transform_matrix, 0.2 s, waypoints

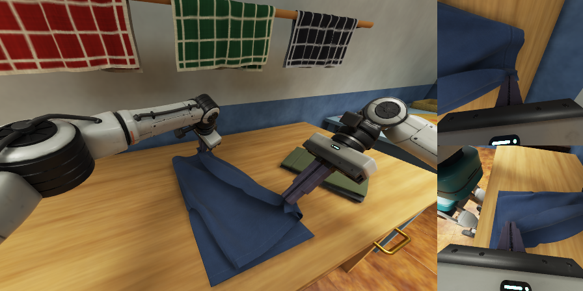R 383 -222 904, -11 66 -75, 99 16 0, 4. L 699 -21 873, 57 4 -82, 68 55 50, 2. Base. Head -8 30. Camera 159 -12 1196, 86 -12 -50, -14 -99 0
right matrix: -0.122 0.986 -0.110 0.383 0.736 0.164 0.657 -0.222 0.666 -0.001 -0.746 0.904; gripper: 0.004
left matrix: -0.465 0.675 0.573 0.699 0.838 0.545 0.037 -0.021 -0.287 0.497 -0.819 0.873; gripper: 0.002
base: 0.000 0.000 0.000
head: -0.138 0.524

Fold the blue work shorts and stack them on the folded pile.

right matrix: -0.122 0.986 -0.111 0.382 0.736 0.165 0.657 -0.218 0.666 -0.002 -0.746 0.909; gripper: 0.002
left matrix: -0.465 0.674 0.574 0.699 0.837 0.545 0.038 -0.021 -0.288 0.498 -0.818 0.874; gripper: 0.001
